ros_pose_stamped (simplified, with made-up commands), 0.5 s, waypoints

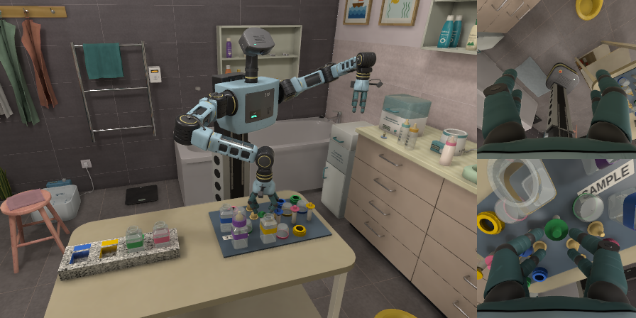R 449 -306 89, 0 0 -100, -81 -59 0, 36, tips 19 -26 131, 19 26 131, -19 26 131, -19 -26 131. L 428 364 369, 0 0 -100, 52 -86 0, 112, tips 19 66 131, 19 -66 131, -19 -66 131, -19 66 131. Base. Camera 1119 -1019 757, -68 60 -42, 66 75 0
right_pose: {position: {x: 0.4495, y: -0.3061, z: 0.0887}, orientation: {x: -0.890, y: 0.456, z: 0.002, w: 0.000}}
right_gripper: {position: 0.0357}
right_thumb: {thumb_x: 0.0191, thumb_y: -0.0261, thumb_z: 0.1306}
right_index: {index_x: 0.0186, index_y: 0.0258, index_z: 0.1309}
right_middle: {middle_x: -0.0186, middle_y: 0.0259, middle_z: 0.1309}
right_ring: {ring_x: -0.0186, ring_y: -0.0257, ring_z: 0.1309}
left_pose: {position: {x: 0.4278, y: 0.3644, z: 0.3689}, orientation: {x: -0.964, y: -0.268, z: 0.001, w: 0.000}}
left_gripper: {position: 0.1117}
left_thumb: {thumb_x: 0.0186, thumb_y: 0.0661, thumb_z: 0.1310}
left_index: {index_x: 0.0186, index_y: -0.0661, index_z: 0.1310}
left_middle: {middle_x: -0.0186, middle_y: -0.0661, middle_z: 0.1310}
left_ring: {ring_x: -0.0186, ring_y: 0.0661, ring_z: 0.1310}
base: {forward: 0.0000, left: 0.0000, turn_left: 0.000}

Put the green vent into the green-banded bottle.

right_pose: {position: {x: 0.4490, y: -0.3063, z: 0.0894}, orientation: {x: -0.892, y: 0.452, z: -0.001, w: 0.001}}
right_gripper: {position: 0.0202}
right_thumb: {thumb_x: 0.0191, thumb_y: -0.0183, thumb_z: 0.1306}
right_index: {index_x: 0.0186, index_y: 0.0178, index_z: 0.1309}
right_middle: {middle_x: -0.0186, middle_y: 0.0179, middle_z: 0.1309}
right_ring: {ring_x: -0.0186, ring_y: -0.0175, ring_z: 0.1309}
left_pose: {position: {x: 0.4278, y: 0.3640, z: 0.3689}, orientation: {x: -0.964, y: -0.268, z: 0.000, w: 0.002}}
base: {forward: -0.0003, left: -0.0003, turn_left: 0.000}
